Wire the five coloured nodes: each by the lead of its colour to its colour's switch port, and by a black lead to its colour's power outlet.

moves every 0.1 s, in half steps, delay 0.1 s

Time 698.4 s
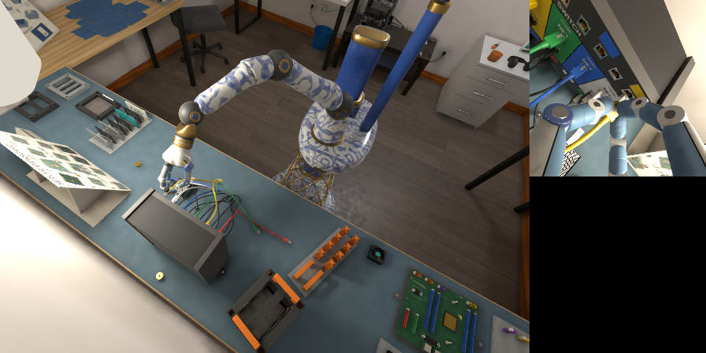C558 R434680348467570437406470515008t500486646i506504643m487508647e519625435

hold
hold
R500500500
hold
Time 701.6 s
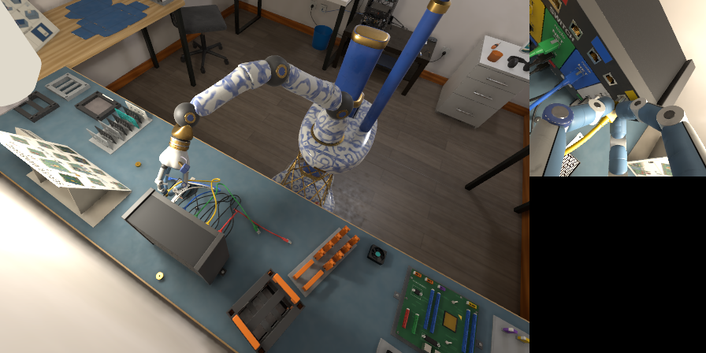C558 R432680345470570435405473515007t500487646i505503642m488507646e517629433

R498500496493500503500t499511495i494498497m516488490
R498502496493500503500t499512494i494497497m517488489
R496500495494500506500t499512494
R496500495495500504500t499512494i496498497
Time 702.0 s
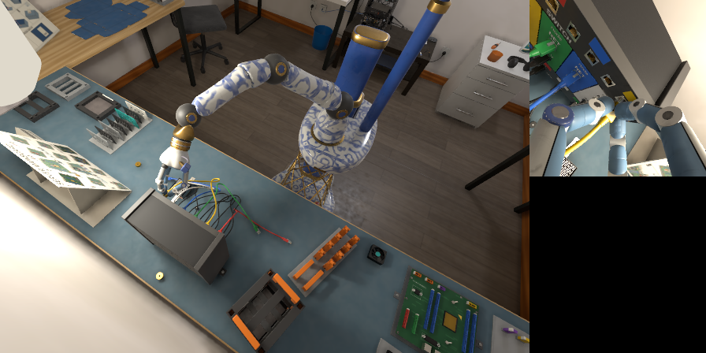C558 R432680345468566432406471516006t500487646i504503642m488507646e517629435

R496500495496500502500
hold
hold
R498500499t499509496i498499499m513491492
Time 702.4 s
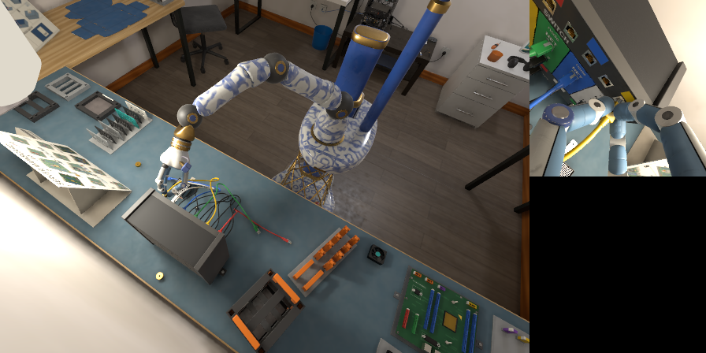C558 R432680345467565431406470517005t500487646i503502641m488507646e517629436

R500500500t500503499i499500500m505497498
R501500503t500499500i501500500m499500500
R501500506499500502500t500499500i501501500m499500500
R505504510496502510500t500498499i503501500m499500499
R509506515492504516500t500498499i503502500m498500499
